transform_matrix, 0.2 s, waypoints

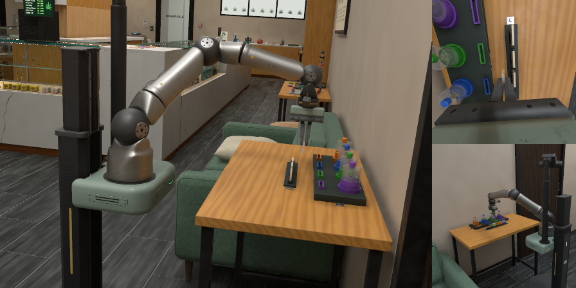R 568 254 120, 0 -8 -100, -100 -4 0, 5. Base. Camera 588 -1315 488, -20 95 -25, 97 22 6
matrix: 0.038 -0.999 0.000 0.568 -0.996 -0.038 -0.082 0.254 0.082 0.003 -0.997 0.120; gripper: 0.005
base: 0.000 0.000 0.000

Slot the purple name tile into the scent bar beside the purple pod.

matrix: 0.028 -1.000 0.006 0.588 -0.996 -0.029 -0.088 0.206 0.088 -0.003 -0.996 0.117; gripper: 0.000
